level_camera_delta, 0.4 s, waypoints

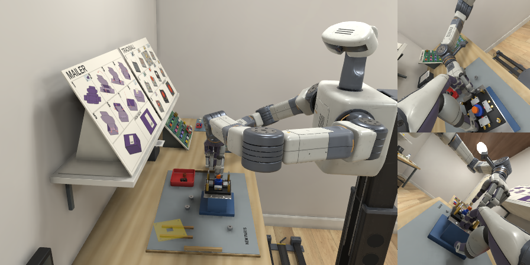R 93 647 1181, -5 81 -59, -5 -59 -80, 36, tips 15 21 125, 23 72 125, 6 72 125, -10 40 66, -21 39 60. L 85 560 1116, 0 100 -7, -7 -7 -100, 79, tips 15 4 125, 21 -98 126, 5 -80 124, -10 -40 66, -22 -39 59. Base. Camera 1579, 1 36 93, 100 -2 0

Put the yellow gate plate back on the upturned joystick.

R500511502503500499486t500500500m500483496l500500500 L498501501500500500517t501508498i503492498m502471501r500500499l500500500 B500499500
